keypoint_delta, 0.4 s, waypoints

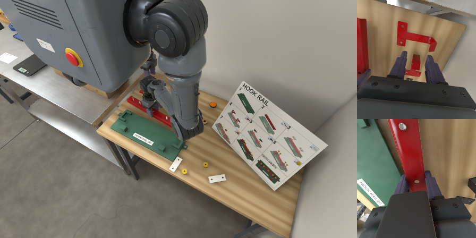R -145 873 683, 0 100 0, 57 0 82, 40. L -171 803 903, 0 100 0, 47 0 88, 42. Base. Camera 917, -1 81 59, 100 1 0

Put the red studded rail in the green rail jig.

R488465407524499530476499467 L500500499 B500500500
